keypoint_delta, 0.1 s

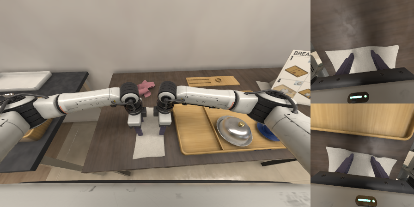R 32 516 252, -4 100 0, 2 0 -100, 68. L -78 515 247, 4 100 0, -2 0 100, 68. Base. Head 0 52. Camera 1361, 0 78 62, 100 0 0

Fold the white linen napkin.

R498501499507501502507501502 L502502500492499501492499501 B500500500 E501500
